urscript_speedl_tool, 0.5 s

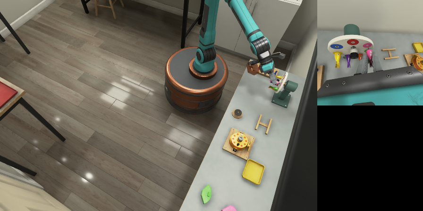R 634 985 756, 46 65 -61, -47 -40 -79, 14. Base. Camera 1952, -3 85 52, 100 3 0

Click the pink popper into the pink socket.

speedl(in_tool([0.010, -0.002, 0.005, 0.01, 0.00, -0.01]), a=5)
rq_move(255)
set_base([0.000, 0.000, 0.000])
